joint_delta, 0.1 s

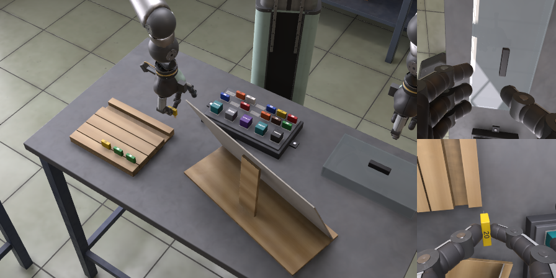R joints 90 52 -113 97 -69 1 -19, 495 -329 971, -7 2 -100, -88 46 7, 4, tips 0 -12 144, 23 78 145, 0 9 146, -23 78 145. L joints 105 33 -124 82 -70 17 -69, 587 277 1056, -6 3 -100, 89 -45 -7, 29, tips 0 24 145, 23 -23 147, 0 -23 147, -23 -23 147. Torso joints 890. Base. Camera 1553 -99 2075, -65 -8 -76, -11 99 -1

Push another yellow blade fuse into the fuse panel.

R483465521553492476585496t500510496i500500500m500485493r500500500 L500500500500500500500501t500500500i500500500m500500500r500500500 B500500500
